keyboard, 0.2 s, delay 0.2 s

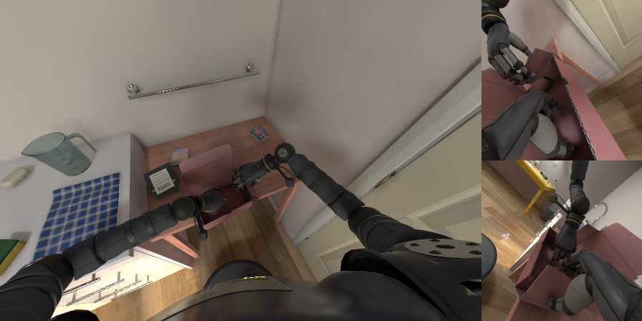R 17 600 334, -24 97 6, -92 -21 -34, 55, tips 15 11 125, 21 80 126, 4 80 125, -12 80 122, -27 81 109. L -111 675 278, -13 97 22, -84 1 -54, 46, tips 10 -4 124, 13 -88 125, 6 -44 72, -10 -41 64, -21 -39 59. Base. Head -10 52. Camera 691, 0 79 62, 100 0 0

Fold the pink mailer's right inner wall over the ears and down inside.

R> z3 thumb 0 1 0 L> x2
